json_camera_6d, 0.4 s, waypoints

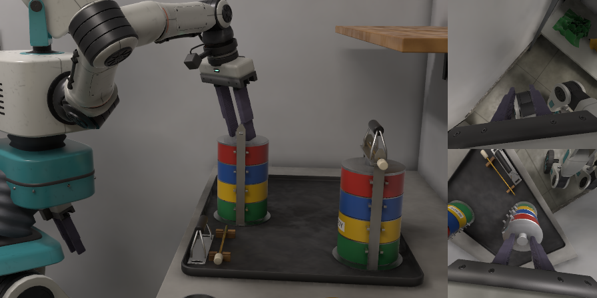R 38 -37 1196, 23 88 41, -63 -19 75, 42. L -438 296 1644, 36 90 27, 64 -2 -77, 40. Base. Camera 1265, 0 -97 -24
{"right": {"position": [0.038, -0.037, 1.196], "rotation": [-0.739, 0.438, -0.512, -0.632, -0.187, 0.752], "gripper": 0.042}, "left": {"position": [-0.438, 0.296, 1.644], "rotation": [0.683, -0.444, 0.580, 0.638, -0.024, -0.770], "gripper": 0.040}, "base": [0.000, 0.000, 0.000]}

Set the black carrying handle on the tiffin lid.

{"right": {"position": [0.025, -0.063, 1.188], "rotation": [-0.707, 0.427, -0.564, -0.677, -0.177, 0.714], "gripper": 0.042}, "left": {"position": [-0.438, 0.296, 1.644], "rotation": [0.683, -0.444, 0.580, 0.638, -0.025, -0.770], "gripper": 0.040}, "base": [0.000, 0.000, 0.000]}
